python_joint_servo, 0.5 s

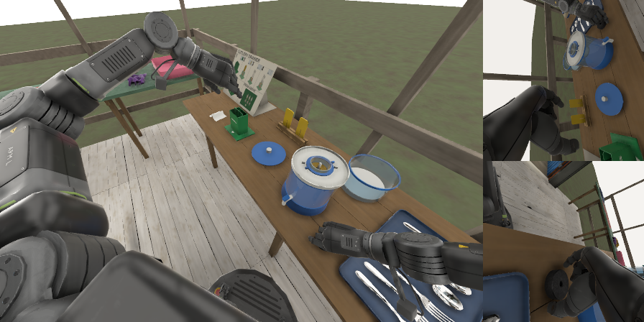R joints -67 133 28 128 14 -5 25, 335 -136 22, 37 8 -93, -22 98 0, 49, tips 15 3 124, 15 90 126, 6 43 74, -10 40 66, -21 39 60. L joints 105 65 -83 91 118 -62 -80, 549 288 331, 60 -3 -80, 4 100 0, 45, tips 15 -6 125, 15 -87 126, 6 -44 74, -10 -41 65, -22 -39 60. Torso joints 268. Base. Head 24 45. Camera 96 34 576, 60 29 -75, 40 -91 -2
right.servo_j([-1.164, 2.326, 0.490, 2.227, 0.253, -0.085, 0.433])
right.gripper.move(0.049)
right.move_thumb(0.015, 0.003, 0.124)
right.move_index(0.015, 0.090, 0.126)
right.move_middle(0.006, 0.043, 0.074)
right.move_ring(-0.010, 0.040, 0.066)
right.move_little(-0.021, 0.039, 0.060)
left.servo_j([1.838, 1.126, -1.443, 1.581, 2.066, -1.088, -1.399])
left.gripper.move(0.045)
left.move_thumb(0.015, -0.006, 0.125)
left.move_index(0.015, -0.087, 0.126)
left.move_middle(0.006, -0.044, 0.074)
left.move_ring(-0.010, -0.041, 0.065)
left.move_little(-0.022, -0.039, 0.060)
torso.move(0.268)
base.move(0.000, 0.000, 0.000)
head.move(0.417, 0.786)

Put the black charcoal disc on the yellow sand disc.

right.servo_j([-1.148, 2.340, 0.470, 2.225, -0.026, -0.074, 0.724])
right.move_thumb(0.015, 0.003, 0.125)
right.move_middle(0.006, 0.044, 0.074)
right.move_little(-0.021, 0.039, 0.059)
left.servo_j([1.845, 1.125, -1.440, 1.580, 2.067, -1.095, -1.395])
left.move_index(0.015, -0.088, 0.126)
torso.move(0.265)
